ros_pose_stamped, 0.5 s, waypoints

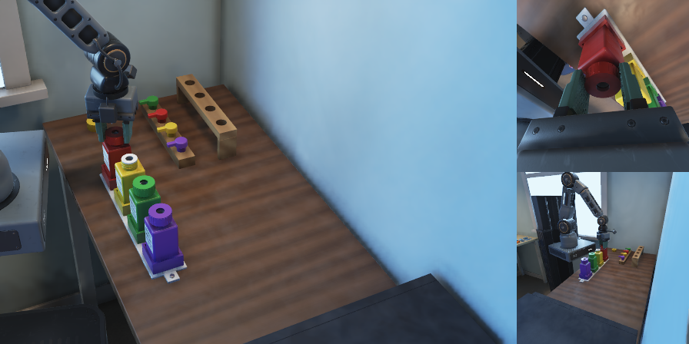R 329 116 890, 0 0 -100, 97 -24 0, 41. Base. Camera 345 -1092 1728, 19 76 -62, 98 -20 5
pose: {position: {x: 0.3291, y: 0.1164, z: 0.8903}, orientation: {x: 0.787, y: 0.617, z: 0.001, w: 0.002}}
gripper: {position: 0.0413}
base: {forward: 0.0000, left: 0.0000, turn_left: 0.000}

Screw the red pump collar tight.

pose: {position: {x: 0.3298, y: 0.1169, z: 0.8903}, orientation: {x: 0.992, y: 0.123, z: 0.005, w: 0.002}}
gripper: {position: 0.0361}
base: {forward: -0.0002, left: 0.0000, turn_left: 0.000}
